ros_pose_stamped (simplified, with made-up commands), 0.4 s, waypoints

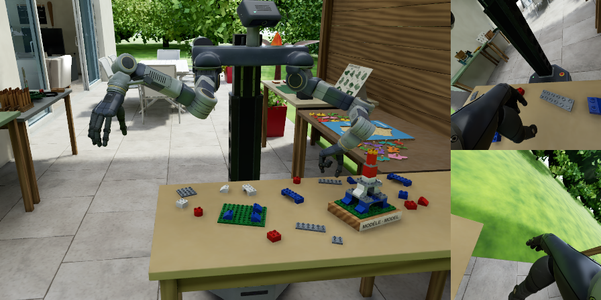R 562 -539 298, 0 0 -100, 91 -41 0, 96, tips 15 -12 123, 21 106 124, 4 106 125, -13 107 122, -28 104 102. L 413 251 77, 0 0 -100, 78 63 0, 28, tips 15 -17 125, 15 -77 125, 7 -44 74, -10 -41 66, -22 -39 60. Base. Camera 1658 -324 632, -94 12 -33, 12 99 0
right_pose: {position: {x: 0.5620, y: -0.5395, z: 0.2979}, orientation: {x: 0.839, y: 0.544, z: -0.001, w: 0.002}}
right_gripper: {position: 0.0960}
right_thumb: {thumb_x: 0.0150, thumb_y: -0.0120, thumb_z: 0.1231}
right_index: {index_x: 0.0211, index_y: 0.1056, index_z: 0.1242}
right_middle: {middle_x: 0.0040, middle_y: 0.1063, middle_z: 0.1253}
right_ring: {ring_x: -0.0125, ring_y: 0.1067, ring_z: 0.1216}
right_little: {little_x: -0.0281, little_y: 0.1044, little_z: 0.1022}
left_pose: {position: {x: 0.4127, y: 0.2512, z: 0.0772}, orientation: {x: 0.432, y: 0.902, z: 0.000, w: 0.002}}
left_gripper: {position: 0.0283}
left_thumb: {thumb_x: 0.0151, thumb_y: -0.0168, thumb_z: 0.1247}
left_index: {index_x: 0.0148, index_y: -0.0766, index_z: 0.1252}
left_middle: {middle_x: 0.0066, middle_y: -0.0436, middle_z: 0.0739}
left_ring: {ring_x: -0.0100, ring_y: -0.0406, ring_z: 0.0665}
left_little: {little_x: -0.0215, little_y: -0.0386, little_z: 0.0597}
base: {forward: 0.0000, left: 0.0000, turn_left: 0.000}

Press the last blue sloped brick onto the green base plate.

right_pose: {position: {x: 0.5620, y: -0.5395, z: 0.2974}, orientation: {x: 0.839, y: 0.544, z: 0.000, w: 0.002}}
right_thumb: {thumb_x: 0.0149, thumb_y: -0.0120, thumb_z: 0.1231}
left_pose: {position: {x: 0.3744, y: 0.3385, z: 0.0749}, orientation: {x: 0.621, y: 0.784, z: -0.003, w: 0.000}}
left_gripper: {position: 0.0293}
left_thumb: {thumb_x: 0.0148, thumb_y: -0.0169, thumb_z: 0.1243}
left_index: {index_x: 0.0147, index_y: -0.0773, index_z: 0.1253}
left_middle: {middle_x: 0.0066, middle_y: -0.0436, middle_z: 0.0740}
left_ring: {ring_x: -0.0101, ring_y: -0.0406, ring_z: 0.0660}
left_little: {little_x: -0.0210, little_y: -0.0391, little_z: 0.0593}
base: {forward: -0.0001, left: 0.0002, turn_left: 0.000}
